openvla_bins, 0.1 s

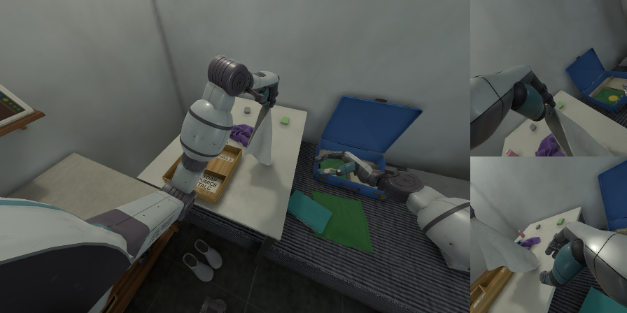R 375 37 684, -87 15 47, 22 -74 64, 44, tips 21 26 153, 30 90 155, 6 91 154. L 132 -208 616, 29 38 88, -62 77 -13, 0, tips 18 -49 153, 31 -60 153, 5 -62 155. Base. Head 22 49. Camera 689, 0 -66 -75

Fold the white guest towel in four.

128 128 128 128 128 128 96 128 128 128 128 128 128 128 128 128 128 128 128 128 128 128 0 128 128 128 128 128 128 128 128 128 128 128 128 128 128
